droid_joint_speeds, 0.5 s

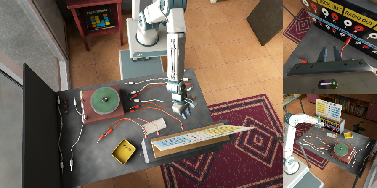R joints -11 30 -8 103 57 29 -83, 659 130 93, 43 38 -82, 66 -75 0, 23. Torso joints 393. Camera 882 -194 1020, -37 9 -93, 12 99 5

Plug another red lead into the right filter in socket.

[0.15, 0.02, 0.16, 0.00, -0.10, 0.35, -0.54, 0.79, 0.000]
